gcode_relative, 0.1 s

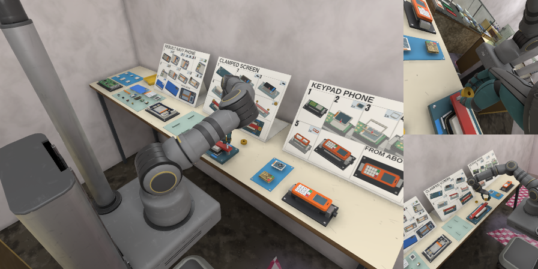R 429 99 95, 0 0 -100, -89 -46 0, 21, tips 13 24 104, 20 56 105, 5 58 105. Base. Camera -132 -418 680, 51 62 -59, 72 -68 -9

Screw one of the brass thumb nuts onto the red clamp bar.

G91 G1 X0.1 Y0.4 Z-1.9 A0.0 B0.0 C0.0 S5.7
